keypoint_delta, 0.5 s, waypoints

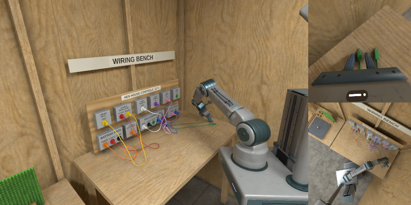R 462 633 1385, 57 82 8, 14 0 -99, 31. Base. Camera 658, -2 31 95, 100 5 0

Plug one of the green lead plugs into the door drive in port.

R501509500 B500500500
